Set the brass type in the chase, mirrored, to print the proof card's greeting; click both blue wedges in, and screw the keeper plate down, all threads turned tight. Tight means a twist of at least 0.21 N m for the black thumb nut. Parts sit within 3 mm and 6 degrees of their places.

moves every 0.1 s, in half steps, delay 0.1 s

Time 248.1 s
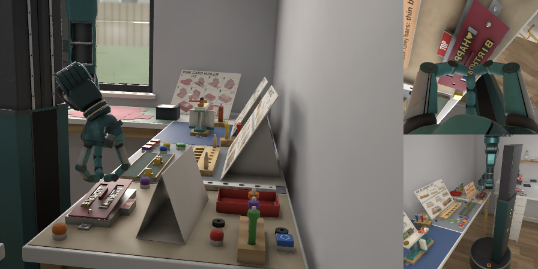C511 R440575474495600501401494511013t500485636i513507636m488507636e412527539

R504528501t500498500
R502526501
R500522500
R500518500
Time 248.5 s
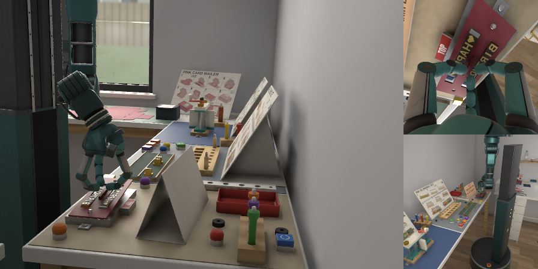C511 R441580474494600502401494511018t500483637i515509636m485509636e412527539

R500514500
R500510500
R502506501
R502504501
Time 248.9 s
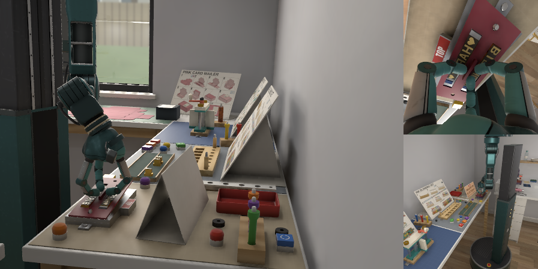C511 R441582474495600502401494511018t500483637i515509637m485509636e412527539

hold
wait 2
R502500501
hold
R502500501
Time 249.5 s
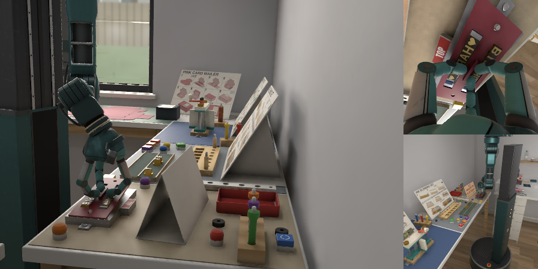C511 R441583474495600501401494511018t500483637i515509637m485509636e412527539

hold
R502500499
hold
hold
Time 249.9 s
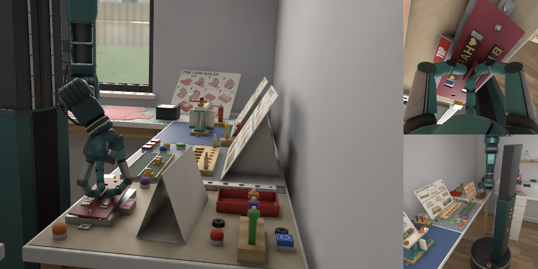C511 R441583474495600501401494511018t500483637i515509636m485509636e412527539

hold
hold
hold
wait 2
R502482501
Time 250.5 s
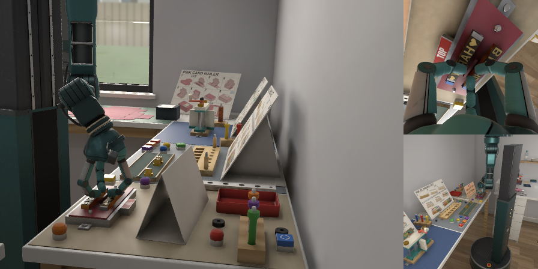C511 R441583474495600501401494511018t500483637i515509636m485509636e412527539

R502466501
R500466500
R500478500
R500488500
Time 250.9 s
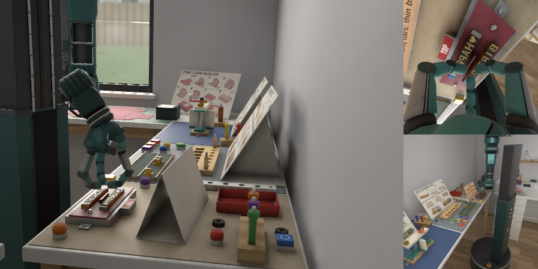C511 R442577474495600501401495511018t500483637i515509636m485509636e412527539

R500496500
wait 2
Rt500497503i502501503m498501503
Rt500485511i514508512m486508512
Rt500464517i535520518m465520518
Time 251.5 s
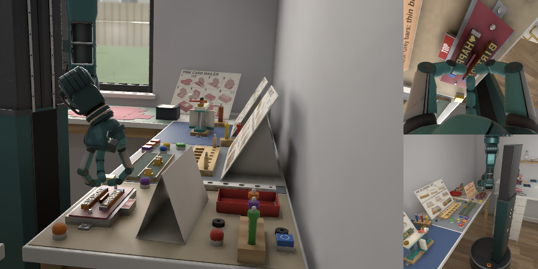C511 R442576474495600501401494511021t500481638i516509638m484509638e412527539

Rt500445513i550529513m450529513
Rt500453505i544526504m456526504
Rt500471499
Rt500486498
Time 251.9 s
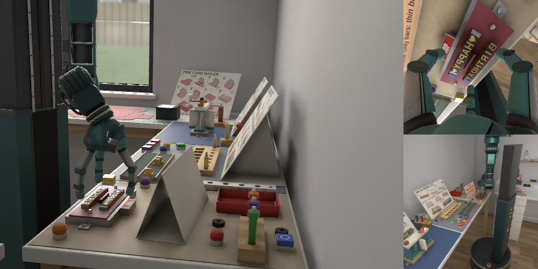C511 R442576474495600501401494511136t500425654i567539655m433538654e412527539

hold
hold
Rt500511500i496498500m504498500
Rt500514500i491495500m509495500
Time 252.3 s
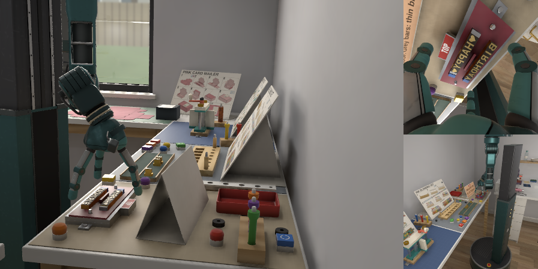C511 R442576474495600501401494511148t500416653i572542653m428542653e412527539

Ri491495500m510494500
Rt500506499i491495499m509495499
Rt500504499i492495499m509495499
Rt500504500i491495500m510494500
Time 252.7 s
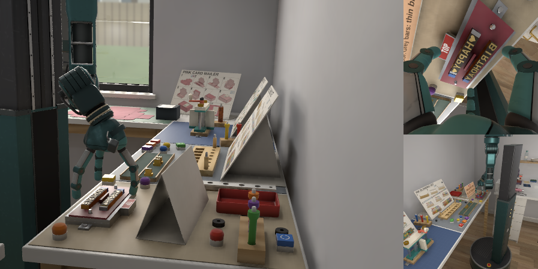C511 R442576474495600501401494511123t500431653i561535653m440535652e412527539

Rt500505500i490494500m511494500
Rt500507500i490494500m511493500
Rt500508500i490494500m511494500
Rt500508500i490494500m511494500
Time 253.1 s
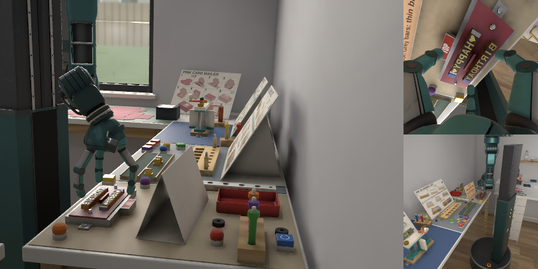C511 R442576474495600501401494511099t500438652i549528653m452527652e412527539

Rt500508500i490494500m511494500
Rt500508500i490494500m510494500
Rt500508500i490494500m510494500
Rt500510500i489494500m510494500
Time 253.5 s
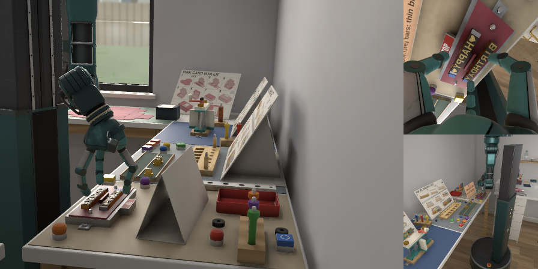C511 R442576474495600501401494511074t500448652i538522653m465520652e412527539

Rt500512500i489494500m510494500
Rt500512500i490494500m504498500
Rt500512500i495497500m504498500
Rt500512500i496498500m503498500
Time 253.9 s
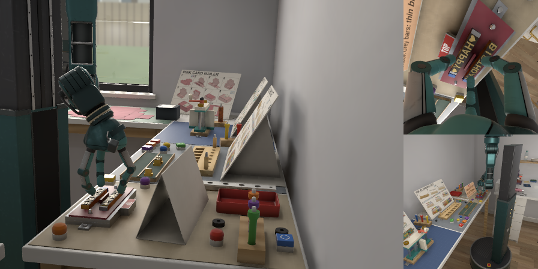C511 R442576474495600501401494511048t500462653i525515653m474515652e412527539

Rt500502500i496498499
Rt500509497i486492494m514492495
Rt500504500i499500500m501499500
Rt500508498i494496497m507496497
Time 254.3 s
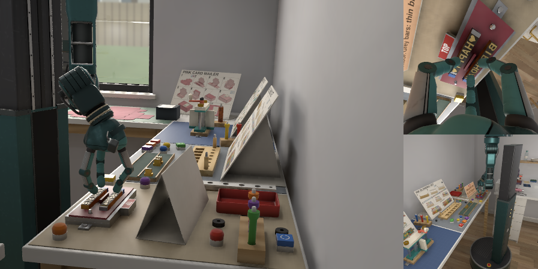C511 R442576474495600501401494511029t500471651i517510650m482510650e412527539

Rt500498501i507504502m494503502
Rt500500501i505503502
hold
hold
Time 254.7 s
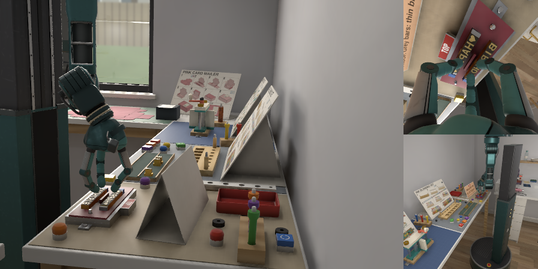C511 R442576474495600501401494511034t500473652i521512652m479512652e412527539

R504484499
R511468497
R536452491501498498500
R564442484
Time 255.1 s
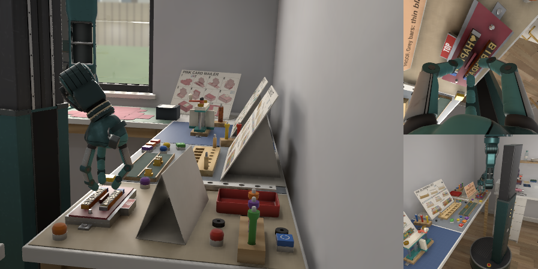C511 R443572473495600501401494511035t500474652i523513653m477513652e413526536

R589428477501496498500
R602420474501496498500
R607420473499496498500
R607428473499496496500
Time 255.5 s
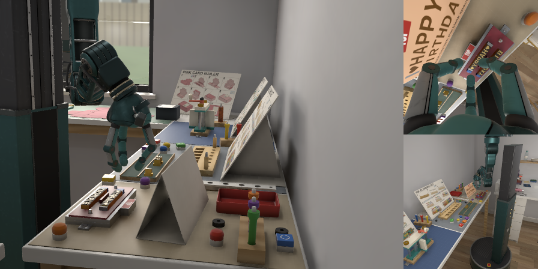C511 R462557469496600501400496508035t500474652i523513653m477513652e422523523

R598446475501496496500
R587468478501496498500
R589486479499496498500
R596502476499496496500
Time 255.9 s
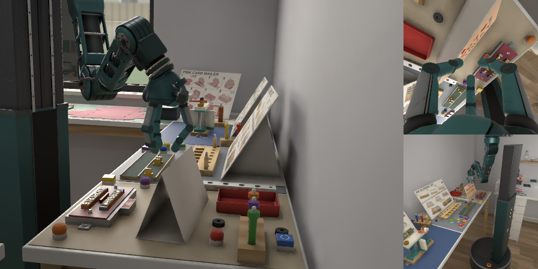C511 R481547464497600501400497506035t500474652i523513653m477513652e433517512

R594538476499496496500
R585574478499496496500
R571600482499496498500
R558604485
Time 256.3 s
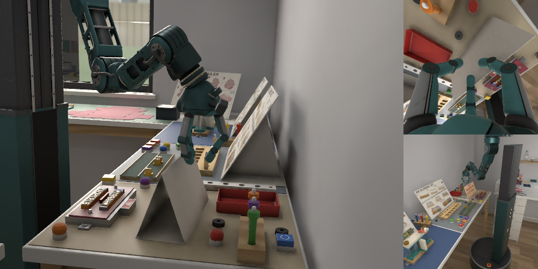C511 R500557459498600501400498503035t500474652i523513653m477513652e442512507

R542590489497498497500
R531568492
R519544493
R510526494
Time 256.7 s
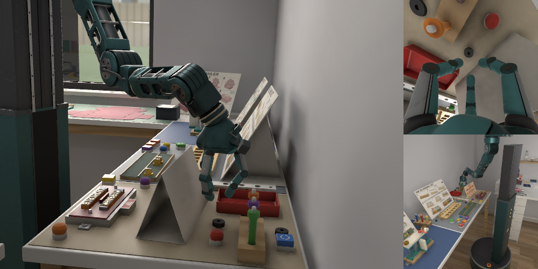C511 R509574457499600501400499501035t500474652i523513653m477513652e447508504

R502512499
hold
R499502502501500498500
R500500500
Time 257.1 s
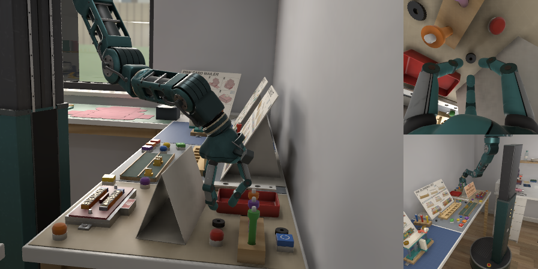C511 R510576456499600500400499501035t500474652i523513653m477513652e448507504

hold
hold
hold
R500518500
R500536500
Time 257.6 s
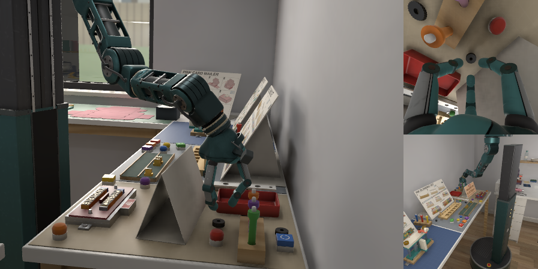C511 R510576456500600500400500501035t500474652i523513653m477513652e448507504

R501536498
R501524498
hold
R500504500
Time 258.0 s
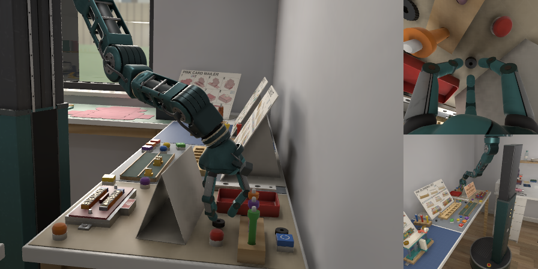C511 R510583456500600501400500501035t500474652i523513653m477513652e449506502

hold
hold
hold
R500510500
